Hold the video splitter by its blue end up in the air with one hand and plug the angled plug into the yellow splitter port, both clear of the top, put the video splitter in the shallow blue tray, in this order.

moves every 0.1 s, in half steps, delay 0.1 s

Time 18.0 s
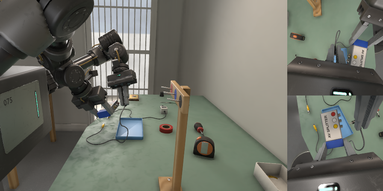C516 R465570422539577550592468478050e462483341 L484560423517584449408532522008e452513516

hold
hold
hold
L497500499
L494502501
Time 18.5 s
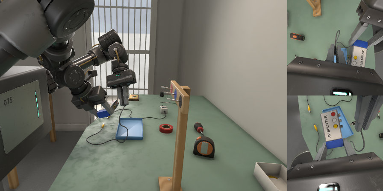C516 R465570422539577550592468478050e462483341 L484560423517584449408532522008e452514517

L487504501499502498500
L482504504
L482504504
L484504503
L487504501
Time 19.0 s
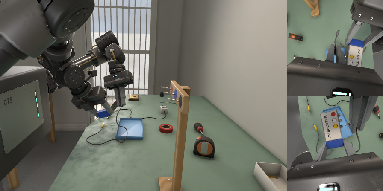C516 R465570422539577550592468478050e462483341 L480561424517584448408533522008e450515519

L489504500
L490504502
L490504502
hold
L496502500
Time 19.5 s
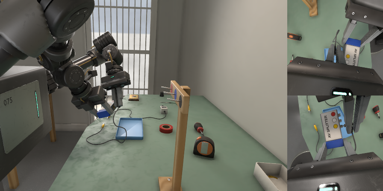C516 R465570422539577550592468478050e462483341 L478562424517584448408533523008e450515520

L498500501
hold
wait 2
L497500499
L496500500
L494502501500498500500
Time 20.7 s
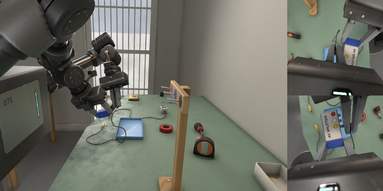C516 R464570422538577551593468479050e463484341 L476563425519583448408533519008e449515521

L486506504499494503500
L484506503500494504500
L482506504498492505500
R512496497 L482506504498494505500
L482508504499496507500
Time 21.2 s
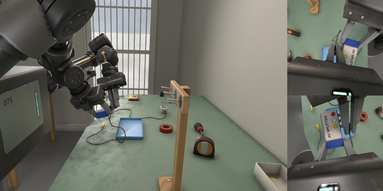C516 R463570422536578551593469482050e463484340 L475563426522582447406533512008e447516522

L482508504501496506500
hold
L487504501502504505500
L493502499504510505500
L499502498505514502500
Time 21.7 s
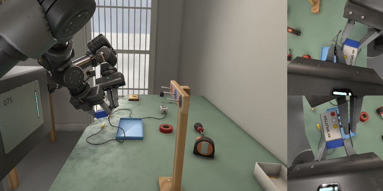C516 R463570422536578552593469482050e463484340 L474563426522582447406533512008e447516522

L505500496507516501500
L507498495506516499500
L507498495504512500500
L505498498
hold
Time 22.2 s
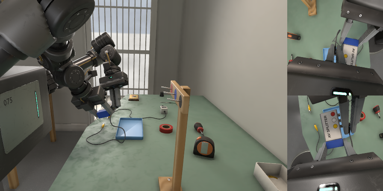C516 R465570422539577550592468478050e462484341 L476563425517584448408533523008e449515520

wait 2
L501498497
L504498498
L510496498
L515494495
L519492494e503490492
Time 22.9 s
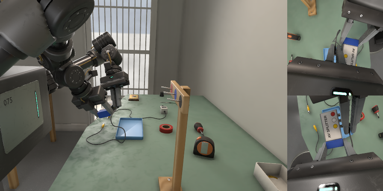C516 R466570422540577550592467477050e462483341 L478563425517584448408532523008e450515519

L517494495
L512496497
L506498499
L500500500
L494500501
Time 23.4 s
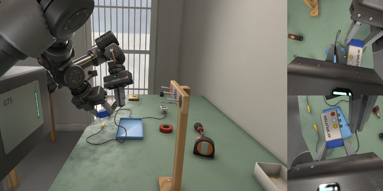C516 R465570422539577550592468478050e462484341 L481561424517584448408533523008e451514518

L490502502
L490502502
L490504502
L490504502
L492502501
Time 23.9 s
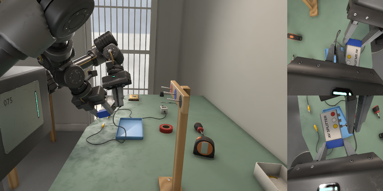C516 R465570422539577550592468478050e462484341 L479562424517584448408533523008e450514519

L494502501
hold
hold
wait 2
L498500501
L496500500500498500500
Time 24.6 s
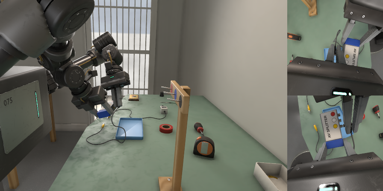C516 R465570422539577550592468478050e462484341 L478563425517584448408533523008e449515520

L494502501498496501500
L494502501
L492502501499496503500
L492502501499496503500
L489504500499494503500
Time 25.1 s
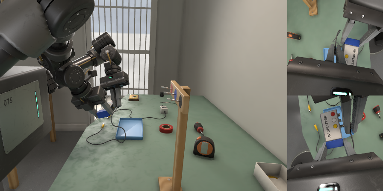C516 R465570422538577551592468479050e462484341 L477563425518584448408533520008e448515520

L486506502499494503500
L484506503499494503500
L482506504498494505500
L480508504499492507500
L480508504499492507500
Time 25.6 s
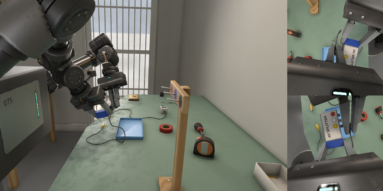C516 R463570422536578551593469482050e463484340 L475563426521582448407533514008e447516522

L479508503
L479508503501498506500
hold
hold
hold
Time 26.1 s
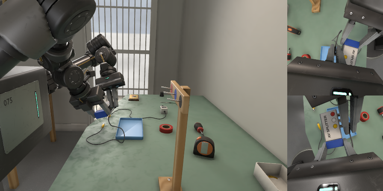C516 R463570422535578552594469483050e463484340 L474564426524582448406533509008e446516523

L487506501502506505500
L493504499504510505500
L497502497506514504500
L502500495505516502500
L505500496504516500500
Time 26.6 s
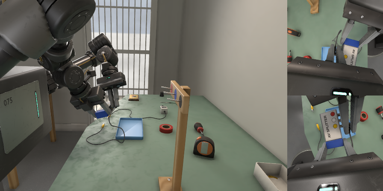C516 R464570422537578551593469480050e463484340 L475563425520583448407533517008e447516522

L505498496504514500500
L504498498
L503498497
hold
hold
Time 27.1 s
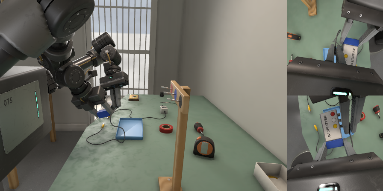C516 R465570422539577550592468478050e462484341 L477563425518584448408533523008e449515520

hold
R502498499 L498500501
R504498498 L498500501501498502500
R505498498 L497502503499494503500
R508498499 L497502503499492503500
R510496498 L495502504497492503500
L493502505498492505500
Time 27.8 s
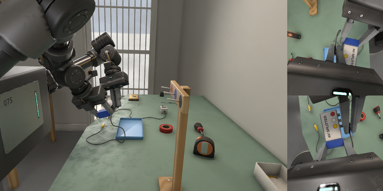C516 R465570422538577551593468480050e463484339 L477563425520583448407533518008e448516521

R511494495 L493502505498492505500
R514494496 L493504505498494505500
R515494495 L492504506496496506500
R515494495 L492504506495498509500
R516494493 L492504506495498509500
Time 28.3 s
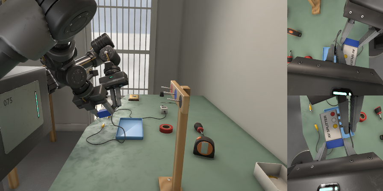C516 R466569422536578551593469482050e464485338 L477563426521581446406532512008e447518523

L492504506494498507500
R514494492 L492504506494498507500
R515494494 L491504509494498507500
R516494493 L491504509494498507500
R518494492 L491506509495498509500
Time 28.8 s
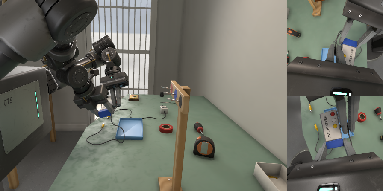C516 R466569422536578552593469483050e465485338 L477562426519578440405530509008e444521526

L490506507497498508500
L490506507499500507500
hold
R518492492
L490506507
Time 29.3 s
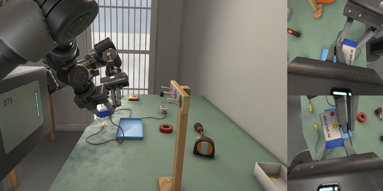C516 R466569422535578552594469483050e465485337 L477562427518575437404529507008e443523528

hold
hold
R516494491 L489506505504504505500
R514496492 L490506502505506502500
R512496493 L491506500506510499500
R508498494 L493504499505514498500
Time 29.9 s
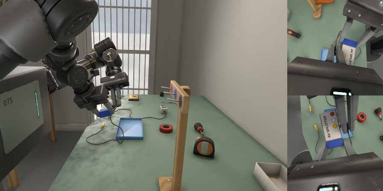C516 R466569422536578551593469482050e465485338 L477562426517576437405530510008e444523527

R503498497 L492502497507516497500
R499500498 L494502496507516497500
R497500499 L496500495505514496500e504488494
R497500499 L498500495501510497500
R496500500 L500498496
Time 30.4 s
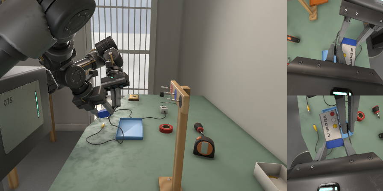C516 R466570422539577550592468477050e463484340 L476562425513578439408533522008e445521526

hold
hold
R496500502
L500500500502500499510
hold
L499500498
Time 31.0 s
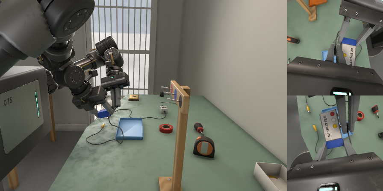C516 R466570422540577550592468477050e462484341 L476562425513578439408533523015e446521525

hold
L498500501
hold
L499496503
L499490507
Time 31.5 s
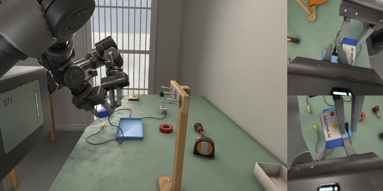C516 R465570422539577550592468478050e463484341 L476562425513578439408533523018e445521525

L499480513
L499466522
R503498503500498500500 L501454532500500500532
R520500511498496505500 L504448544
R538502522495492513500 L508446558
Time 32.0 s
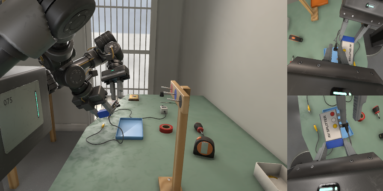C516 R467570423538578550593469479050e464485340 L476553432513578439408533523026e440518529

R560512537494486522500e548552474 L509448570
R572522549495480528500 L510452577
R573540555494478531500 L507460571
R563552558493480529500 L506470558500502500500
R545554548495484524500 L503482536
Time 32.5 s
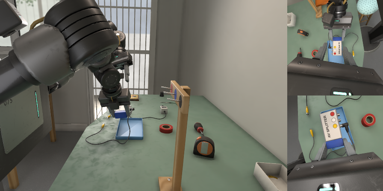C516 R483577435510587548600491496050e476502340 L478542449513578439408533523050e430518533

R528546538497488519500 L501490517500500500500
R514530522 L500496504
R506512508500498504500
R501502502
hold
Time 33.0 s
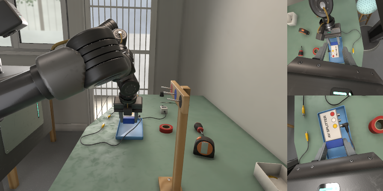C516 R487584440499588547600500502050e478509346 L478541452513578439408533523050e430517534

hold
hold
hold
hold
hold
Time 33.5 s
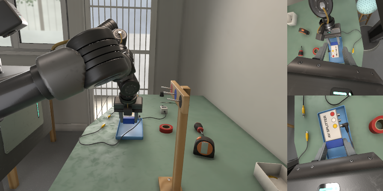C516 R487584440499588547600500502050e478509346 L478541452513578439408533523050e430517534

R499506498
R501514497
R501526497
R503532497
R503536497
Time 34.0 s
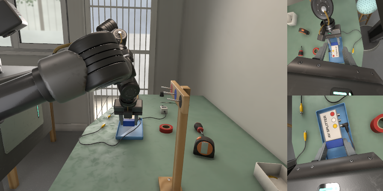C516 R488589440499588547600500502050e480512346 L478541452513578439408533523050e430517534

R501532497
R499524498
R499518498
R500512500
R500508500
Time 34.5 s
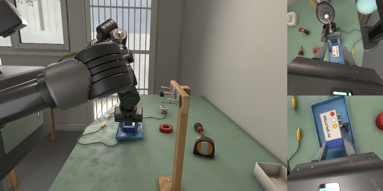C516 R488595439499588547600500502050e481516346 L478541452513578439408533523050e430517534

hold
hold
hold
R500502500500502500513
hold
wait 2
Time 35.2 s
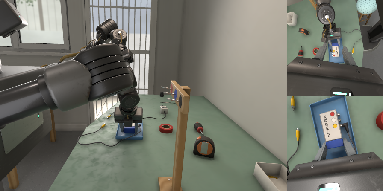C516 R488596439500588547600500501062e481517346 L478541452513578439408533523050e430517534

R499498498
R500490496
R500482491
R500466485
R499452478
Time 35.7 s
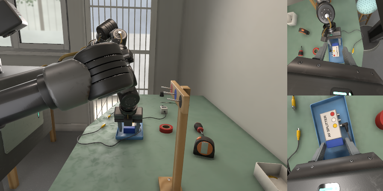C516 R488592438500588547600500501063e481514344 L478541452513578439408533523050e430517534

R499434478
R500422480
R499416483e476442480
R501418487
R500436489
